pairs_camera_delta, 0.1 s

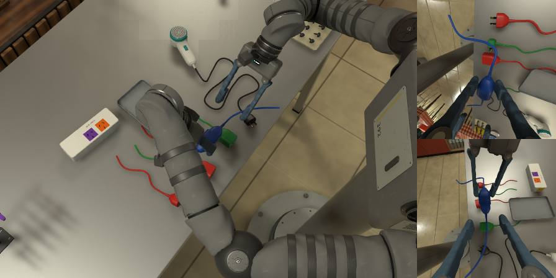R 64 -87 1076, -43 74 52, -80 -58 16, 62. L -17 13 1072, 33 30 89, -77 -45 44, 40. Camera 1112, 5 -42 -90

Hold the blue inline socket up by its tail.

R: position x=-2 y=+5 z=+3 rotation rx=-0.3 ry=-0.1 rz=+1.2 | L: position x=+7 y=-11 z=+4 rotation rx=+0.5 ry=-0.3 rz=-1.3 grip=-39
